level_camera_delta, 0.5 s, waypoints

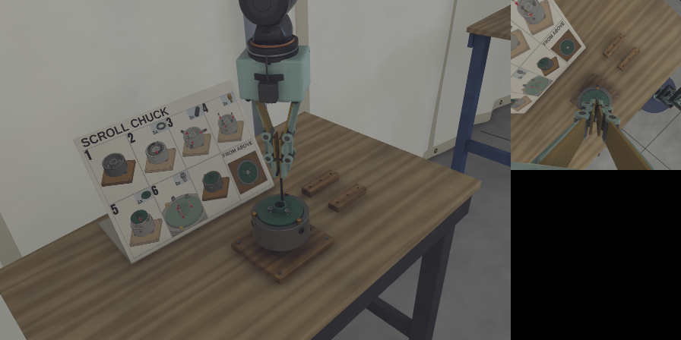R 8 530 803, 0 100 0, 96 0 -27, 4. Camera 1597, -5 56 83, 100 8 0

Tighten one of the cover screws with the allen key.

R500500499500593500496
